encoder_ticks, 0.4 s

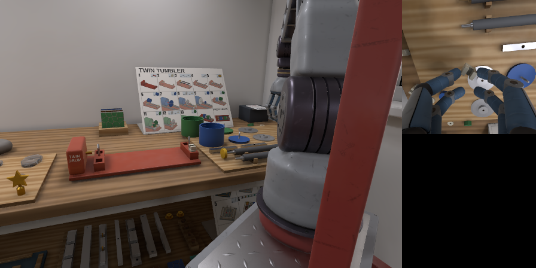R joints 63 25 108 0 47 -120, 527 -462 101, 0 0 -100, 55 84 0, 25, tips 18 -20 147, 18 21 147, -18 16 145, -18 -15 145. Torso joints 382. Base. Camera 205 420 290, 60 -75 -28, -78 -63 3
2765,2333,3276,2045,2582,686,25,18,-20,147,18,21,147,-18,16,145,-18,-15,145,382,0,0,2048

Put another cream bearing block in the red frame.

2612,2252,3385,2045,2556,963,11,18,-17,145,18,16,145,-18,16,145,-18,-16,145,382,0,0,2048
